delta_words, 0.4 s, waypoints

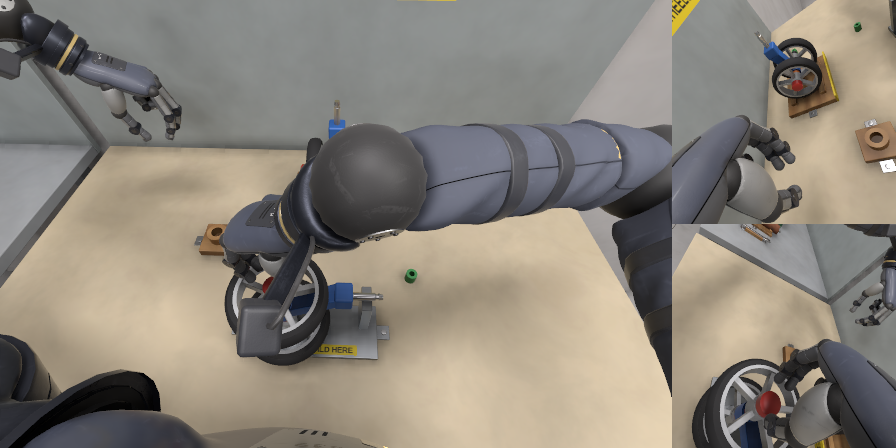R -80 330 168, 0 100 0, -90 0 45, 34, tips 15 22 125, 24 72 126, 6 71 125, -10 40 66, -22 39 60. L -323 328 457, 0 100 0, -95 0 -30, 24, tips 15 -27 124, 24 -66 125, 6 -67 126, -10 -40 66, -21 -39 60. Base. Camera 530, 0 80 60, 100 0 0

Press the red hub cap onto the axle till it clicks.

R left 1 up 1 tipaway 0 close 10t500506500i500494500m500495500r500500499l500500500 L right 0t500500500i500501500m500500500r500500500l500500500 B500500500
